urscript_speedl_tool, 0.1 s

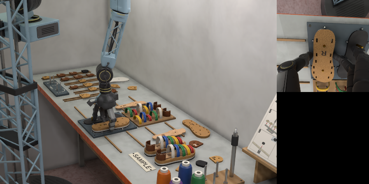R -148 980 2057, 4 100 4, -47 -1 88, 63, tips 0 -44 175, 30 98 175, 0 42 178, -30 98 175. Base. Camera 1020, 0 36 93, 100 -1 0

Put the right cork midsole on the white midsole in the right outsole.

speedl(in_tool([-0.004, 0.000, -0.070, 0.00, 0.00, 0.00]), a=5)
rq_move(134)
set_thumb([0.000, 0.000, 0.000])
set_index([0.000, 0.016, -0.008])
set_middle([0.000, 0.000, 0.000])
set_ring([0.000, 0.016, -0.008])
set_base([0.000, 0.000, 0.00])
